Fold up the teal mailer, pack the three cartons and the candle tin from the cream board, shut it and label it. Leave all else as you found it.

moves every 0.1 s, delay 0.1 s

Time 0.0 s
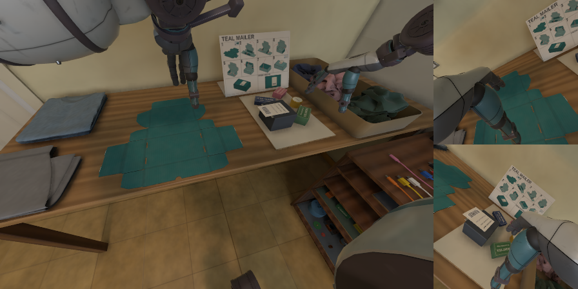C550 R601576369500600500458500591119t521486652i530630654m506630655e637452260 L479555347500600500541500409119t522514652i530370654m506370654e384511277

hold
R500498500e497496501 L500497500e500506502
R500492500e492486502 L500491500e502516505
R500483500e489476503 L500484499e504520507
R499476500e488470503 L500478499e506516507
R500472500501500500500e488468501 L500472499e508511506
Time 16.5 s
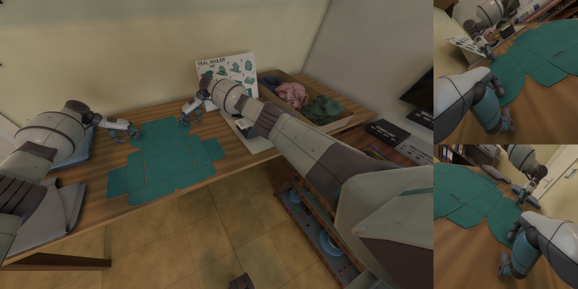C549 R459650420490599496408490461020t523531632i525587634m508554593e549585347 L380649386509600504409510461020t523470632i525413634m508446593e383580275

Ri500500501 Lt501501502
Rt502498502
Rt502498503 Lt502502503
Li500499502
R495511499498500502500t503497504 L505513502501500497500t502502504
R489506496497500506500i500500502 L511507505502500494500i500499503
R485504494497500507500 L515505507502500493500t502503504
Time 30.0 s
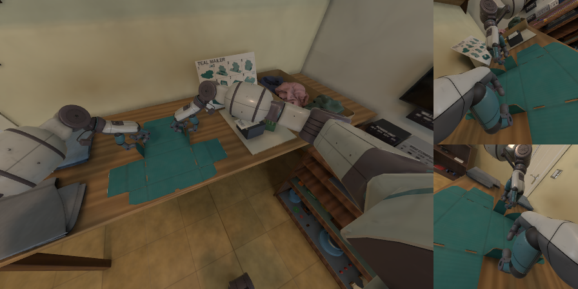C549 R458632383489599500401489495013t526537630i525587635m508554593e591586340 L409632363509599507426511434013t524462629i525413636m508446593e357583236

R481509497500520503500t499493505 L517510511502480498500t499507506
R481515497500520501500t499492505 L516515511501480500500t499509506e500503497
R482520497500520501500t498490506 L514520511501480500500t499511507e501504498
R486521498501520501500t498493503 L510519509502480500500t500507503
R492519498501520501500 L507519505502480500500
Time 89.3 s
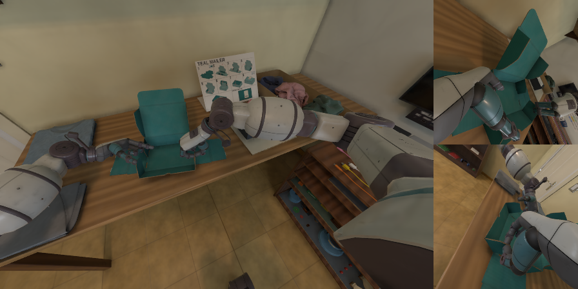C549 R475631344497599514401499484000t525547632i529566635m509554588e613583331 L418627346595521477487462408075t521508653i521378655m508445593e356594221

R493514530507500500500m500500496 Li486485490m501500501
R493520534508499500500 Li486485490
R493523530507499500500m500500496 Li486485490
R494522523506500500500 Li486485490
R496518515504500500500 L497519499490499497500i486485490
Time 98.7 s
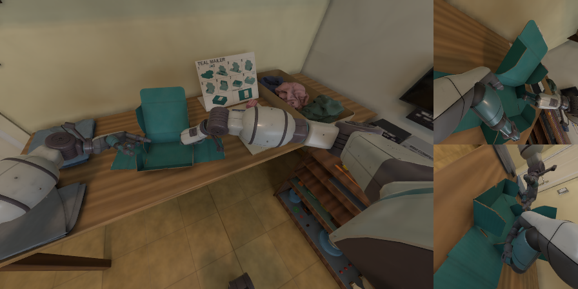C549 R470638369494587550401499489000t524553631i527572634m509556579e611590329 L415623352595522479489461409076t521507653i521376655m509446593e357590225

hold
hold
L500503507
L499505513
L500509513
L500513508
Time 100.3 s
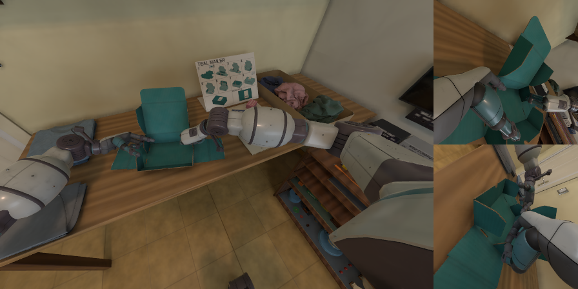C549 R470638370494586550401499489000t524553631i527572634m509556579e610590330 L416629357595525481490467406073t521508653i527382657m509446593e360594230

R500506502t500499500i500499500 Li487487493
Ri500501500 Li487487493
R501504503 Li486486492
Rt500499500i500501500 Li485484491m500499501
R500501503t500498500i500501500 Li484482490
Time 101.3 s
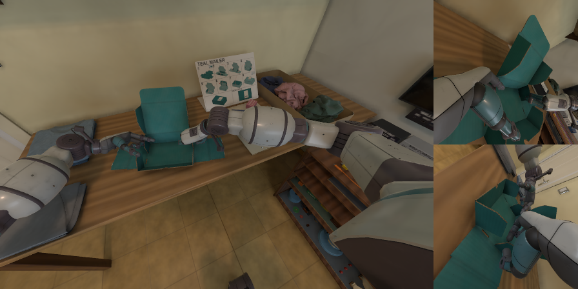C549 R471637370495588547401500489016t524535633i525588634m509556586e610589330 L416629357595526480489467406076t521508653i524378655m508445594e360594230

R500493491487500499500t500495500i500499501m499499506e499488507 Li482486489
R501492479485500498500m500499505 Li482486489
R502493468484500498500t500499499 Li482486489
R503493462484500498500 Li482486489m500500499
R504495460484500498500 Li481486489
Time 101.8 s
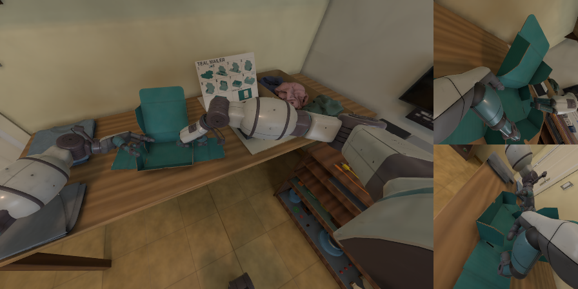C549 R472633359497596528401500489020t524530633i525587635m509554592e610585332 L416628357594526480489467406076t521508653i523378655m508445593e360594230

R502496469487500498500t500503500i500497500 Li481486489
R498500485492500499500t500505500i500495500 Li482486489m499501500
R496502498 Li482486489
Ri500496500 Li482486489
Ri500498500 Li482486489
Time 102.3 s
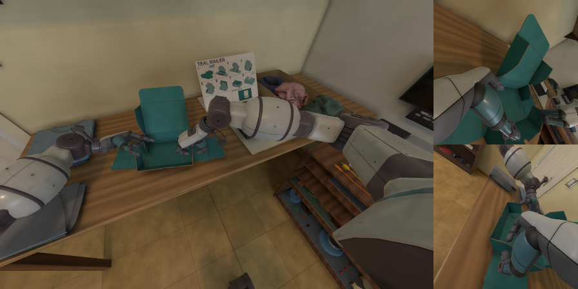C549 R473631347498599514401500489013t524535633i526582635m509554593e611585332 L416628357594526480489468406075t521508653i521378655m509446593e360594230

Rt500501500i500497500 Li483486489
Rt500502500i500495500 Li483486489
Rt500503500 Li483486489
Rt500503500i500495500 Li483486489
Rt500503500i501495500 Li483486489
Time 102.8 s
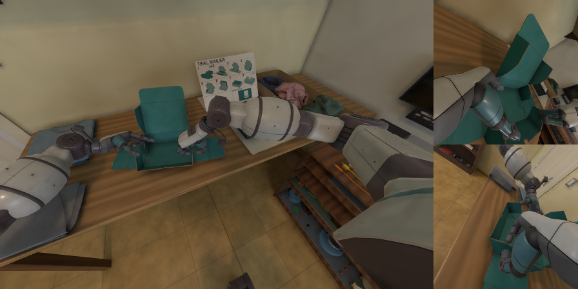C549 R473631347498599514401500489007t524538633i526576635m509554593e611585332 L416628357594526480489468406075t521508653i521378655m509446593e360594230

Ri501495500 Li483486489
Rt500503500i501495500 Li483486489
Rt500504500i500495500 Li483486489m499500499
Rt500504500i500495500 Li483486489
Rt500504500i500495500 Li483486489
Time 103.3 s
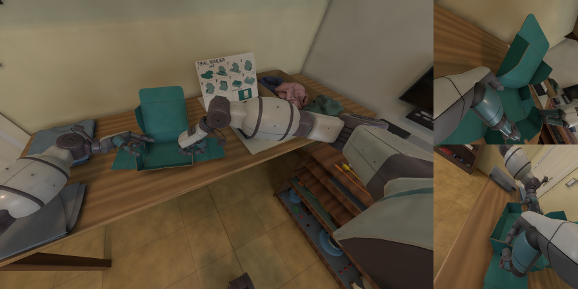C549 R473631347498599514401500489000t524542633i527569636m509554593e611585332 L416628357594526480489468406075t521508653i521378655m509446593e360594230

Rt500504500 Li482486489
Rt500505500 Li482486489
Rt501502498i501497498 Li483486489
Rt501507496i502492495m500500497 Li483486489
Rt502512493i503487492m500499496 Li483486489
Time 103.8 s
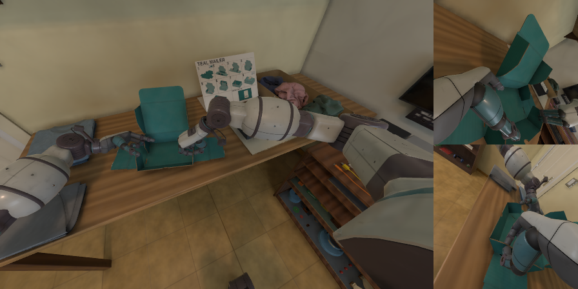C549 R473631347498599514401500489000t524545633i528566636m509554593e611585332 L416628357594526480489468406075t521508653i521378655m509446593e360594230

Rt502513493i503486492 Li483486489
Rt502514493i503486491m500500496 Li483486489
Rm500500496 Li483486489m499500500
R498503505m500500496 Li483486489
R497507515503500500500m500500496 Li483486489
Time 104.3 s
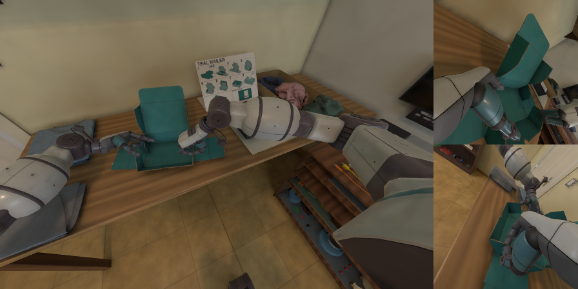C549 R473631348498599514401500489000t524546633i528565635m509554585e611585332 L416628357594526480489468406075t521508653i521378655m508446593e360594230

R496512526506500500500 Li483486489
R495517531508500500500m500500496 Li483486489
R494519530508500500500e495503502 Li483487490
R495522524506500500500i503486492m500501497 Li483487490
R496522516504500499500 L495520499491498497500i484488490
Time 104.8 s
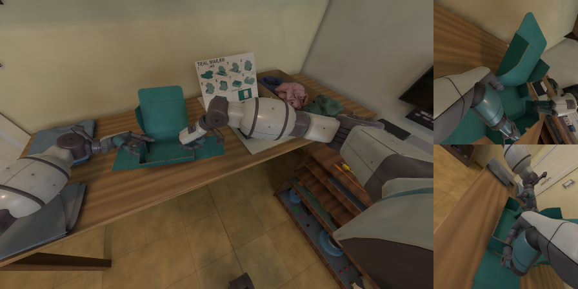C549 R471636360496597525401499489000t523546632i528565634m509554580e609586333 L416628357594526479488468406076t521508653i521376654m508446593e360594231

R497517508503500499500 L496521498494498497500i484487490
L496522497498497498500i484487490
L497523496500497498500i484487490
R499508500 L497522495500497498500i484488490
L497522495500497498500i485489491
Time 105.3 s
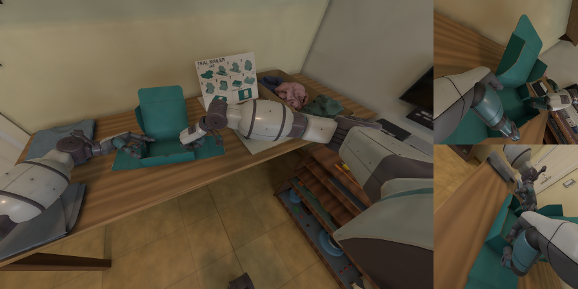C549 R470638362497596528401500489000t523546632i528565635m509555579e608587332 L416629356594529483490477403077t521508653i520374653m508446593e360596228

L498522496501496499500i486490491
L498522496501495499500i486491492
L498522496501495498500i487492492m501500500
L498521497499496497500t495498500e502507490
L498520499497496497500t492496500i488494493
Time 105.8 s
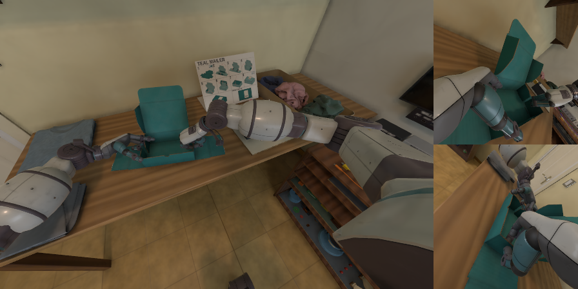C549 R471638362497596528401500489000t523546632i528565635m509555579e608587332 L417631355594533490493492401083t528511653i519368651m508446593e361601223

L498519500496496498500t490494501i489496494
L498520500496496498500t488493501i489496494
Lt487492501i490496495m500499501
L497519500t486490501i490496495
Lt486489501i491497495
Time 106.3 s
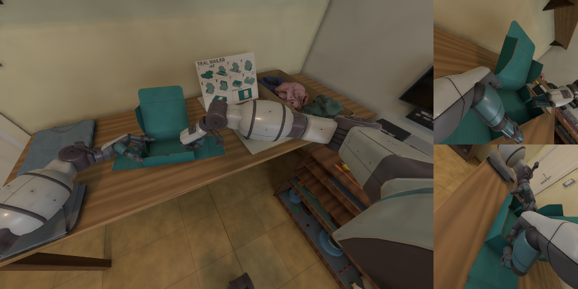C549 R471638363497596528401500489000t523546632i528565635m509555579e608587332 L417632356594533493495493400085t528512652i519368651m508446592e361602221

Lt485489501i491497495
Lt485488501i492497495
Lt485488501i492497495
Rt503509496i502491495 Lt484487501
R498504499t501502499i501498499 Lt484486501i492497496
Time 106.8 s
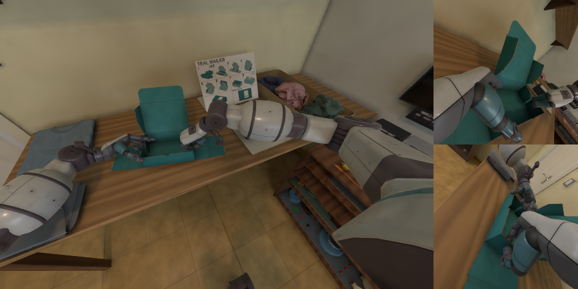C549 R471639362497596528401500489000t523546633i528565635m509555579e608587332 L417632355594533493495493400082t525511652i520369652m508446592e361601221

R498503499t500499500i500501500 Lt483486501i492497496
R498502500 Lt485485501i492497496
R498501501t500499500i499501500 Lt489485502i491498496m500499501
R498500502t500499500i499501500 Lt496485502i491498496
R498496504499499500500t500496500i499504500 L498517501495498497500t498485502i491498496
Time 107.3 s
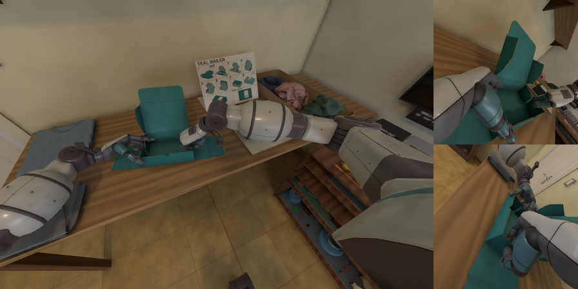C549 R471639362497596528401500489000t522544633i528566635m509555579e608587332 L417632355594534493495494400082t511509652i521369652m508446593e361602221

R497484509498497500500t501492500i499510499m500499505 Lt500484502i491499496
R500474514496496500500t501488502i498513500m500500507 Lt501485502i490499496
R510473516492496501500t501488502i498513500m500500507 Lt502485503i490500496
R524480517488497502500t501489501i499512500m500500508 Lt501484503i490500496
R540490517485499503500t501494500m500500506 Lt503484503
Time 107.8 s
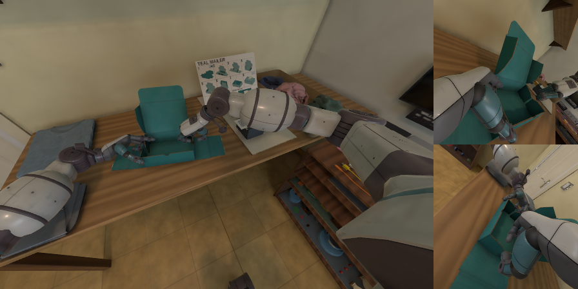C549 R475628366494598518401497484019t523529635i526583635m509555588e611581334 L418633355594534494495496400081t515508652i522369652m508445593e362602220

R550498517483500504500t501499499m500500505 Lt504484503i490500497
R554509516485500503500e536489480 Lt505484503i490501497
R553518515490500502500t500502499e532491480 Lt505485503i490501497
R551527514495499501500e529493480 Lt505485503i489501497
R545528511497498500500 Lt505485503i489501497
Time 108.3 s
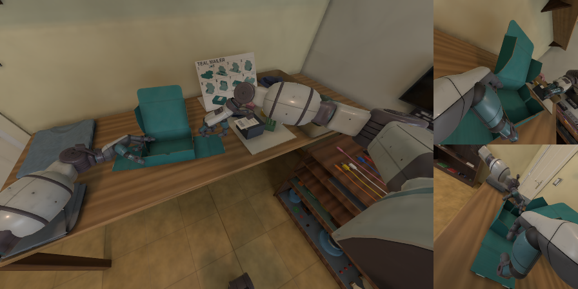C549 R498630372489599500402490484022t524529633i526587635m509554593e624577326 L418633355594534495495496400080t518508653i522369652m508445593e362603220

R527519507 Lt505485503i489502497
Lt505485503i489502497
R498503502 Lt505486503i489502497
Lt505486503i489502497
Li489502497
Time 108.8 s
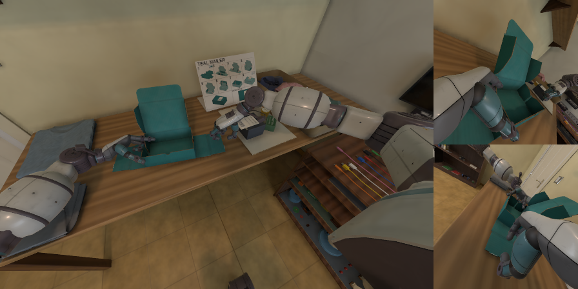C549 R508636373489599498402489483022t524529633i526587635m509555593e631576322 L418633356594534495496497400080t520508653i522369652m508445593e362603220

Lt505486502i489503497
Li489503497
R499501501 Lt505486502i489503497
Li489503497
R499502502 Li489503497
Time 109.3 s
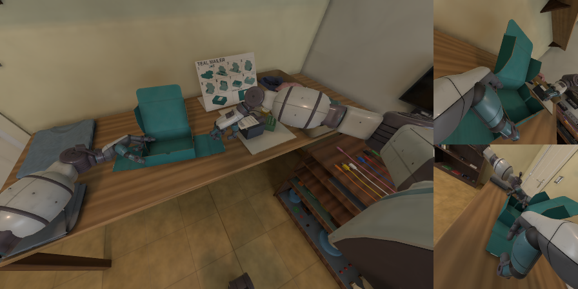C549 R508635373490599498402489483022t524529633i526587635m509555593e631575321 L418633356594534495496497400079t521507653i522370653m508445593e362603220

Li489503497
Li489502497
Lt505486503i489502497
R497515507500498500500 Li488502497
R496532515500496500500 Li488502497
R496541516 Li488502497
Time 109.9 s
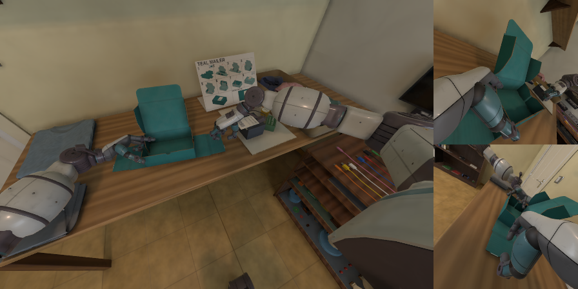C549 R507637374489599498402489482022t524529633i526587635m509555593e630576322 L418633356594534495495497400079t521507653i522370653m509445593e362603220

R496536511500498499500 Li488502497
R492522504500499502500 Li488502497
R485509499499500506500 Li488502497
R484504498498500506500e496506500 Li488502496
R486505499 Lt504486502i488502496m500501500
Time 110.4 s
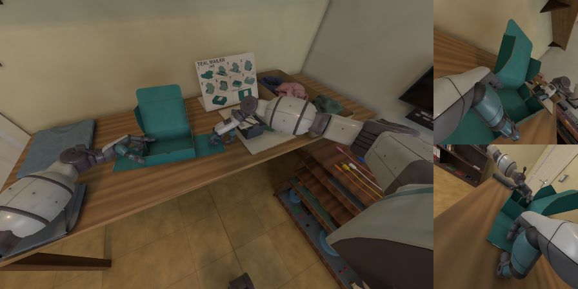C549 R503649377485599497404484479021t524529632i526587635m509555593e624585323 L418633356594534495495497400079t522507653i521371653m509445593e362603220

R491503500500500498500 Li488502496
R494500500502500493500 Li488502496
R494496500502500493500 Li488502496
R495492501t499503500 Li488501496
R496492501499500499500 Li488501496m500499500
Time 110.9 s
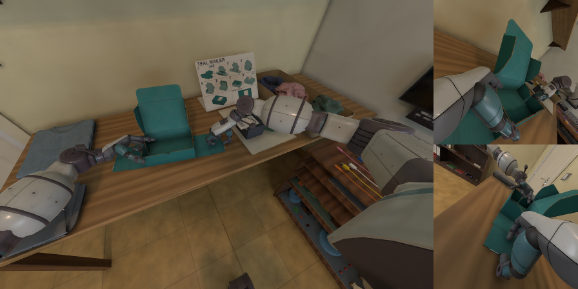C549 R501648377491600499403491478024t525526635i526587635m509555593e622583325 L417633356594534495496497400078t522508653i521371653m509446593e362603220

Rt499505498 Li488501496
Li487501496
Rt499506498 Li487501496
Li487501496
R495499501t500507497 Li488501496
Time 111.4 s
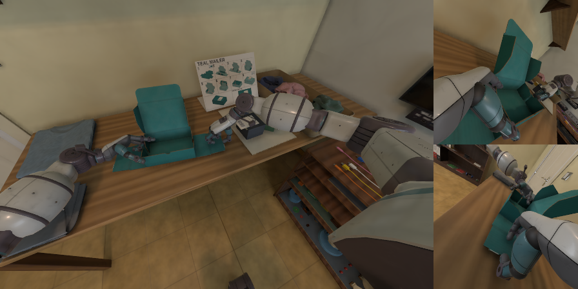C549 R501646377492600498403491478024t524527634i526587635m509555593e622582325 L417633356594534495496497400079t522507653i521371653m509446593e362603220

R493493501500500502500 Lt503486502i488501496m499500500
R491486501499500504500t500508497 Li488501496
R489482500498500506500 Li488501496
R485482498498500508500 Li488501496
R482483498498500509500t500507498 Li487501496m500500499
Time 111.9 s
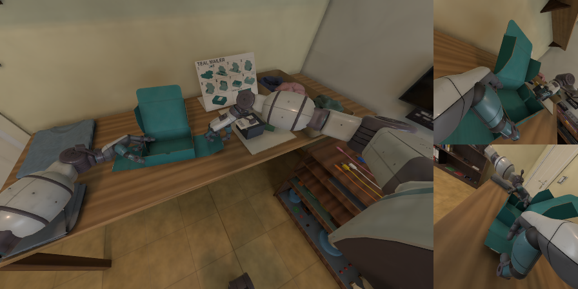C549 R499641376487599497403487479023t524528633i526587635m509555593e622582325 L417633356594534495496497400078t522507653i521370653m508446593e362603220

R480485497498500510500e499503500 Lt503486503i487501496
R478488497497499511500t500507499 Li487501496
R482488498497499512500 Li488501496
R497484502496500513500t500503501 Li488501496
R515481506497501513500t500498502 Li488501496
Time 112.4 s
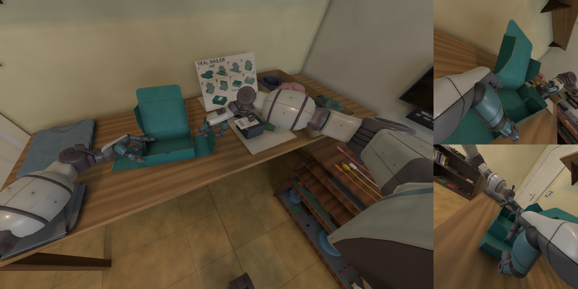C549 R491632374470595494407470479016t524534631i526587635m509555593e622584325 L417633356594534495496497400079t521507653i521370652m509445593e362603220

R528488508497500512500t500495502 Li488501496
R527498507498500509500t500495501 Li488501496
R516503506498500505500 Li488501496
Rt500498500 Li488502496
Li488502496m499500500
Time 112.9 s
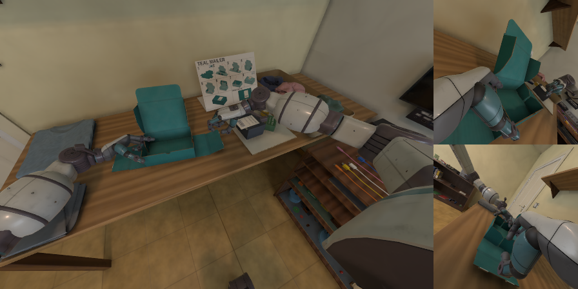C549 R500626376454588490414453481020t524530633i526587635m509555593e630585318 L417633356594534495496497400078t521507653i521370652m509445593e362603220

Li488502496
R499503502 Li488502496
R504517504500499496500e500497502 Li488502496
R511535507502499491500 Li488502497
R513545508503499487500 Li488502497
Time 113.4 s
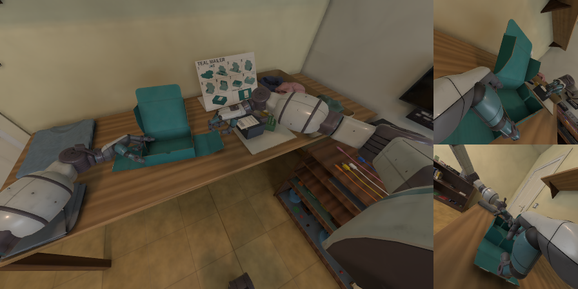C549 R501630377457590490412456480021t524529633i526587635m509555593e629584318 L417633356594534495496497400078t522506653i521370652m508445593e362603220

R509544506503499487500 Li488502497
R500534503502499489500 Li488502497m500500501
R491524500501500492500 Li488502497
R483513498501500495500 Li488502497
R479506497e489501508 Li488502497
